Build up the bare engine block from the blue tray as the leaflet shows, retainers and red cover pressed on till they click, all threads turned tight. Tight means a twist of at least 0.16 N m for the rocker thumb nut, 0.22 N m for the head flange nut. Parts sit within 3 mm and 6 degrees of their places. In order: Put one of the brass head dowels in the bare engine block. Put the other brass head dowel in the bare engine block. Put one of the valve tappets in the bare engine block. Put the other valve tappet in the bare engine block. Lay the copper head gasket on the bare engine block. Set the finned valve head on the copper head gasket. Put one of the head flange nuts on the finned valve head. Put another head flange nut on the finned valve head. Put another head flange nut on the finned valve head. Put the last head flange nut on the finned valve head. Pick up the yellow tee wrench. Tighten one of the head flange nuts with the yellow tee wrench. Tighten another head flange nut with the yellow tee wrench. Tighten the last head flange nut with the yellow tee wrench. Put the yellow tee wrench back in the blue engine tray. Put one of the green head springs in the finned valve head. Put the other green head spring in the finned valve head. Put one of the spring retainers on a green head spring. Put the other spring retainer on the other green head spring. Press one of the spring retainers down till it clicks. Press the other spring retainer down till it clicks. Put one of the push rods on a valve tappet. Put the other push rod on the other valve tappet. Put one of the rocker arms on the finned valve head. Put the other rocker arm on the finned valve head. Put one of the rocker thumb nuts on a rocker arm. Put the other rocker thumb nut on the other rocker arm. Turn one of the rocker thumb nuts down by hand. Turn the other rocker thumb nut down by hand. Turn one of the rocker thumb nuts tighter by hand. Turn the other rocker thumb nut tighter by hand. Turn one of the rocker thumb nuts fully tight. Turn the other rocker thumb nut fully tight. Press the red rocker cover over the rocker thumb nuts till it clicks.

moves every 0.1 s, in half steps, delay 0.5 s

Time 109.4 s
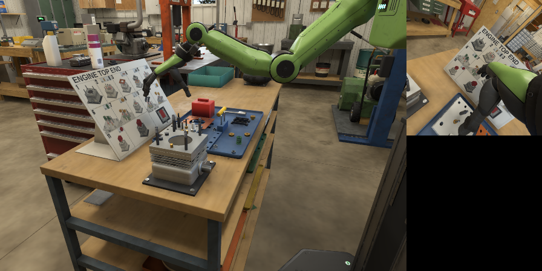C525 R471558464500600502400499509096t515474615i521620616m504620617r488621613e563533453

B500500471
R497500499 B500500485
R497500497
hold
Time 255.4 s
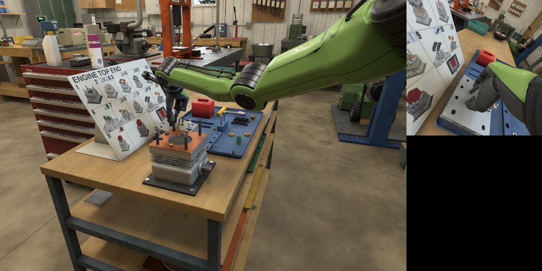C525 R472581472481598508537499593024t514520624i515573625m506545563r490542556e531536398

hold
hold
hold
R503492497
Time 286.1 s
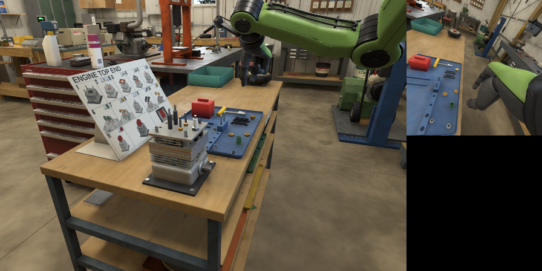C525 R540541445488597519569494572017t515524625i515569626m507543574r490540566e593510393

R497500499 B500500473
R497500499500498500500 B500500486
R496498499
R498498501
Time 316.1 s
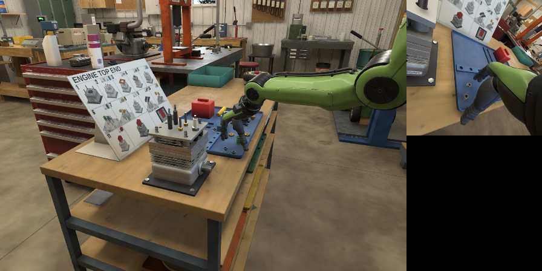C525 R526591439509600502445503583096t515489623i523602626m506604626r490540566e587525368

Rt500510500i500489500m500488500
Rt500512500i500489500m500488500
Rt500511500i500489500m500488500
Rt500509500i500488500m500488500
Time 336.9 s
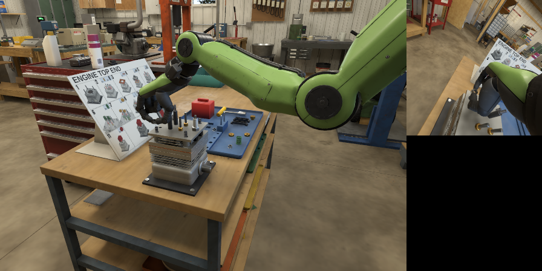C525 R469560402494600501411494545004t518532607i518558608m506545565r490542557e553530352

R506510504497508503500
R503512503
hold
R500504500
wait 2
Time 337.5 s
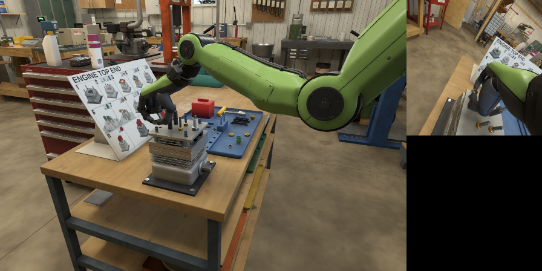C525 R470561402492600500412493548004t518532607i518558608m506545565r490542557e554530352

hold
R500504500
R500506500
R500508500
R500508500
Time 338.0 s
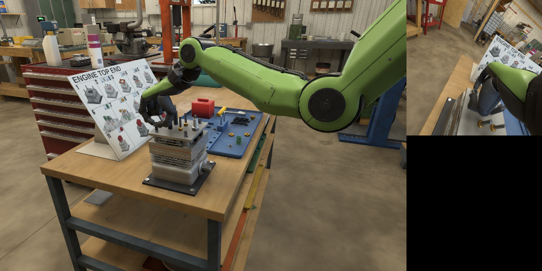C525 R470563402492600500413493549004t518532607i518558608m506545565r490542557e555531352

R500506500
hold
hold
R500500500
R502496499
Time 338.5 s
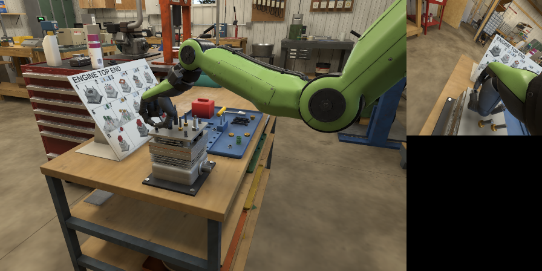C525 R470564402492600500413493549004t518532607i518558608m506545565r490542557e555531352

R502500499
R499506498
hold
hold
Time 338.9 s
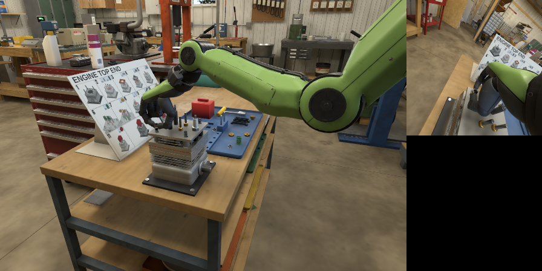C525 R470564403492600500413493549004t518532607i518558608m506545565r490542557e555531352

hold
R498500501
R499496503
R499500503
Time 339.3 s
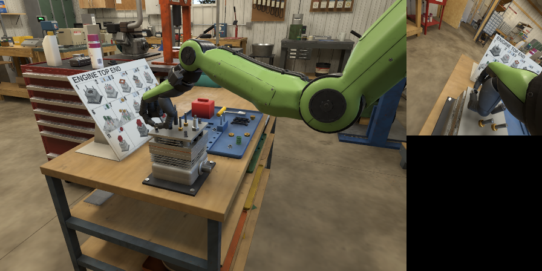C525 R470564402492600500413493549004t518532607i518558608m506545565r490542557e555531352

R499504503
R500506500t499503498i501496498
hold
hold
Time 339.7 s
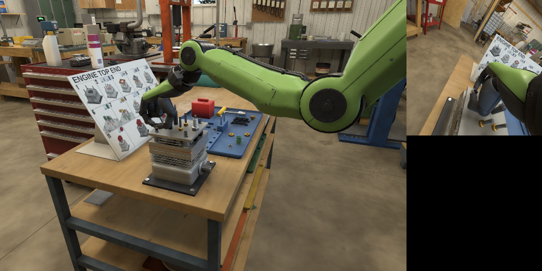C525 R470564402492600500413493549004t518532607i518558608m506545565r490542557e555531352

R499496498
R499492496
R499496496
R500504500
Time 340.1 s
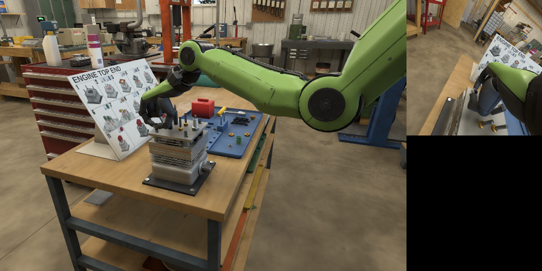C525 R470564403492600500413493549004t518532607i519558608m506545565r490542557e555531352

hold
R501504502
hold
hold
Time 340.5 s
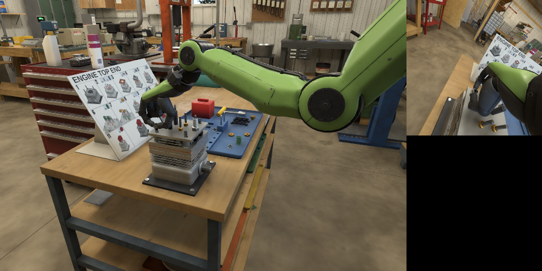C525 R470564402492600500413493549004t517533607i519559608m506545565r490542557e555531352

R503498501
R503496501
R503498501
R500504500500502500500
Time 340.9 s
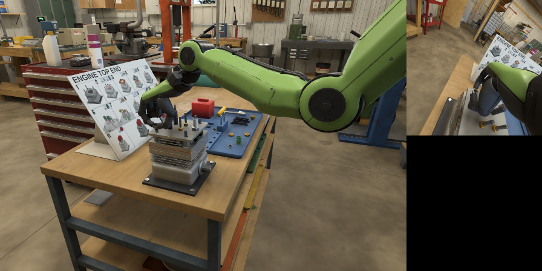C525 R470564402492600500413493549004t517533607i519558608m506545565r490542557e555531352

R500506500
hold
R500504500499500498500
hold
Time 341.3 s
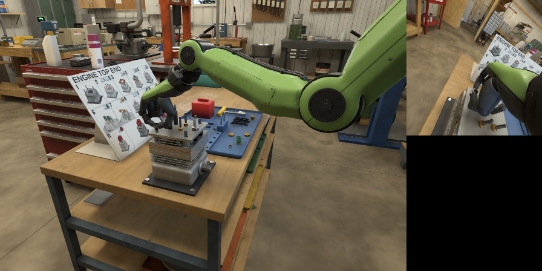C525 R470564403492600500413493549004t517533607i519558608m506545565r490542557e555531352

hold
hold
hold
hold
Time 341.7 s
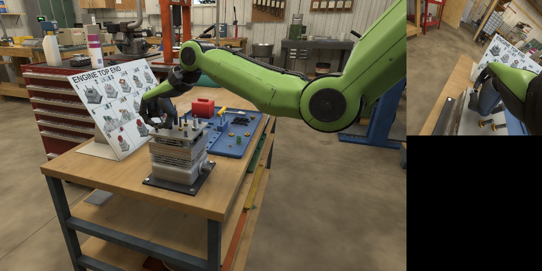C525 R470564403492600500413493549004t517533607i519559608m506545565r490542557e555531352

hold
hold
hold
hold
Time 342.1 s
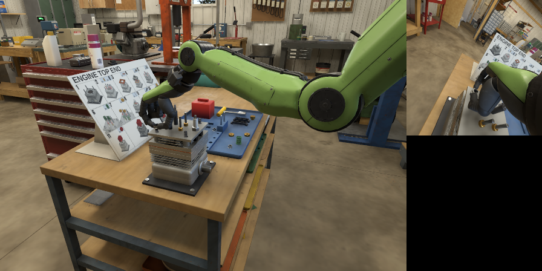C525 R470564403492600499413494549004t517533607i519559608m506545565r490542557e555531352

hold
R502502499
R502506499
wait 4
Rt500501499i500497498
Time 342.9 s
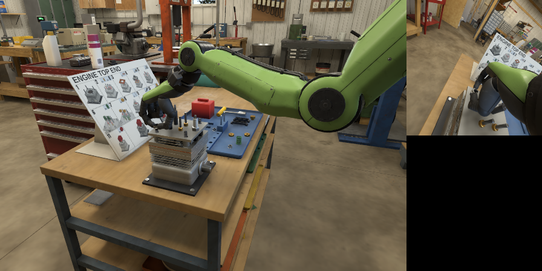C525 R470565403492600500413494549004t517533606i519559608m506545565r490542557e555531352

Rt500499500i500499500
Rt500498500i500502500
Rt500497501i500503500
Rt500496500i500504500
Rt500495500i500506500m500499502r500499502
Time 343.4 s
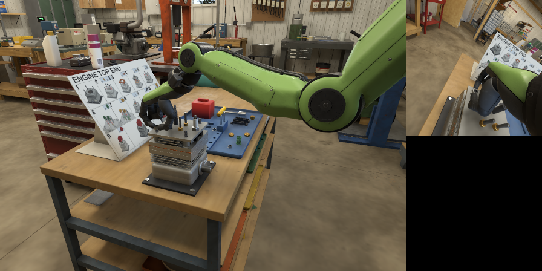C525 R470565403493600500413494549004t517533606i519559608m506545565r490542557e555531352

Rt500497500i499505500m500499505r500499505
Rt500499500m500499507r500499506
Rm500500506r500499505
Rm500500504r500499504
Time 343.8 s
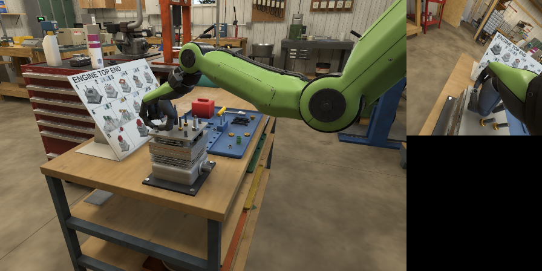C525 R470565403493600500413494549007t517531607i518561608m506545565r490542557e555531352

R499494498r500500504
R499480498m500500501
R500476500r500500502
Rr500499500
